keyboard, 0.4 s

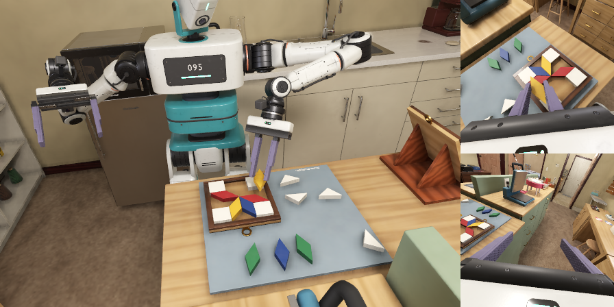R -444 399 691, 35 44 -83, -89 -11 -44, 128. L 55 569 703, -25 82 -52, -90 1 44, 34. Base. Camera 669, -3 57 82, 100 6 0

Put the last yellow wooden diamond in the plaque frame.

L> a51 f18 w23 e9 x6
